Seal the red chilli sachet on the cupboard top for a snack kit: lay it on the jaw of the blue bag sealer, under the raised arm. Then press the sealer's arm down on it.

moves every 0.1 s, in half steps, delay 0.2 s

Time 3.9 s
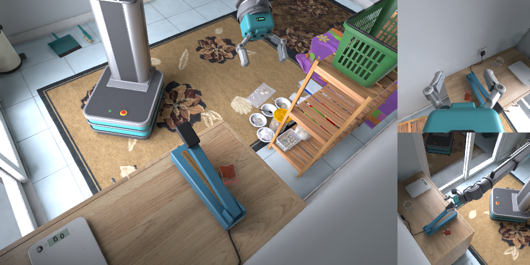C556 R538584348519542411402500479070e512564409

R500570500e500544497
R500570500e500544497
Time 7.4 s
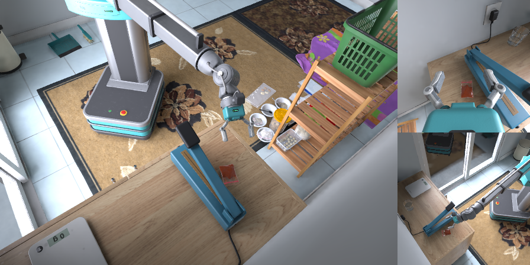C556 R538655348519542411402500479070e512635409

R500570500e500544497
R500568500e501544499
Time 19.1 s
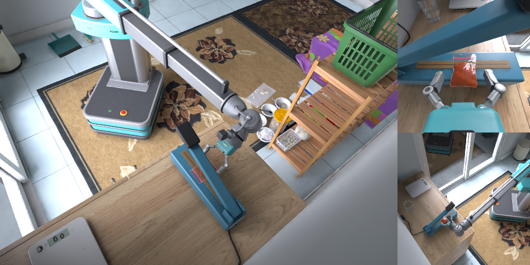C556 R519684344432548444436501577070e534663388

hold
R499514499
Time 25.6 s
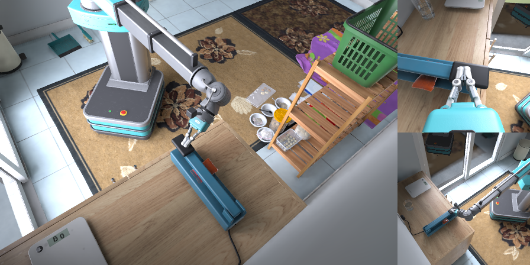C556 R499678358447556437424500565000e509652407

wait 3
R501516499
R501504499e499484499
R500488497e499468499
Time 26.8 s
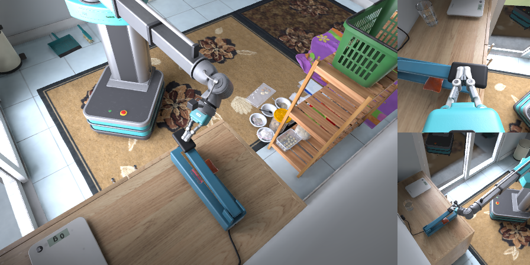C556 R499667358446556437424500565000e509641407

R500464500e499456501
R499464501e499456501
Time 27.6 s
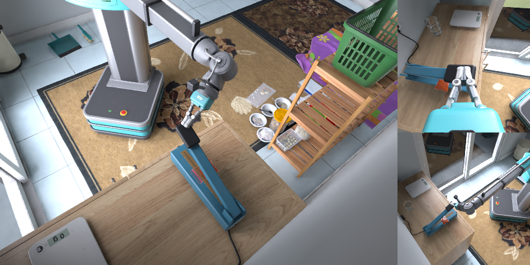C556 R499648358447557437424500565000e508622407

R506510517496500501540
R509504537494500503540
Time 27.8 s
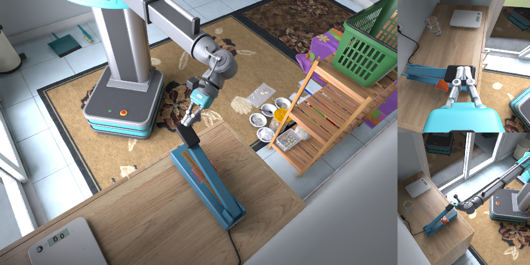C556 R499647358447557438424500565000e508621407

R514502557494500506540
R517502565494500506540
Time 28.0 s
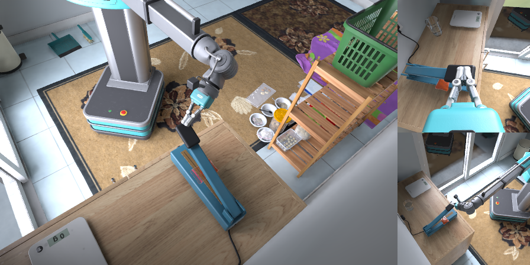C556 R499647359447557437424500565000e509621408

R517504562496500504540
R517508556497500503540
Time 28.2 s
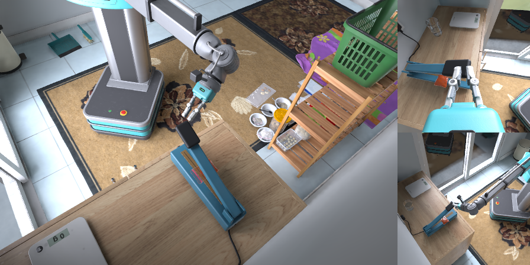C556 R501646365446554436424500565013e510621414

R513510544499502501540
R509512531
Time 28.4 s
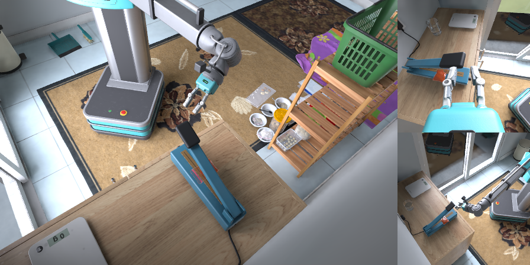C556 R503645372445552435424500565030e512621421

R504512516500500500500
hold
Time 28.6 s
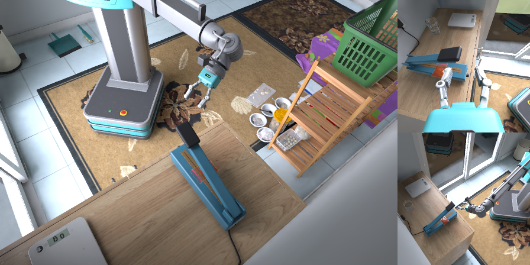C556 R504645377444551435424500565048e514621426

hold
hold
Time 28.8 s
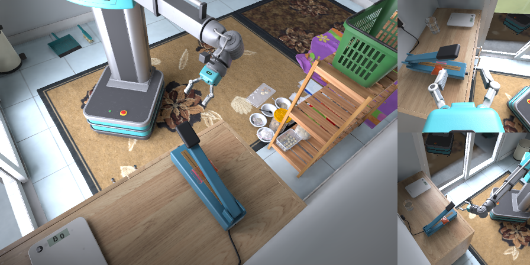C556 R505644379444551435424500565064e514621428

hold
hold
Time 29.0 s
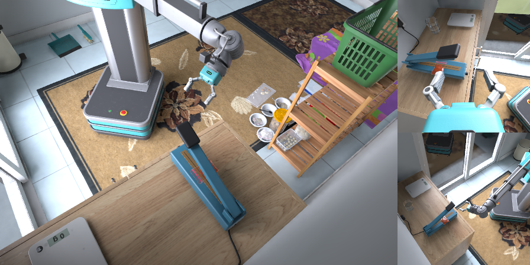C556 R505644379444551435424500565070e514621428

hold
hold
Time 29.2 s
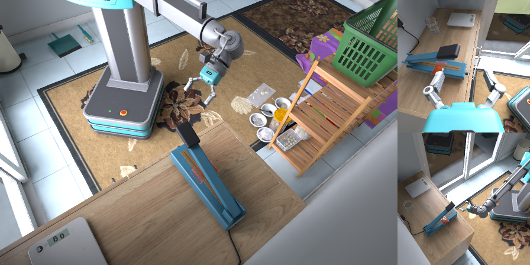C556 R505644379444551435424500565070e514621428

hold
hold
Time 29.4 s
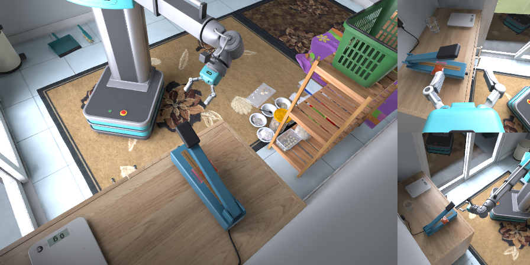C556 R505644379444551435424500565070e514621428

hold
hold
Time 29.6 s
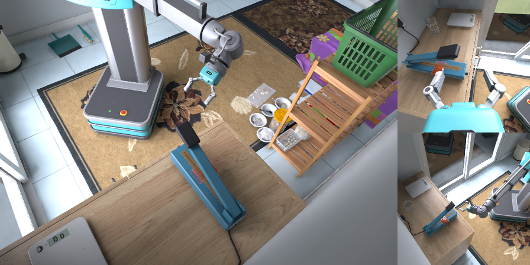C556 R505644379444551435424500565070e514621428

done
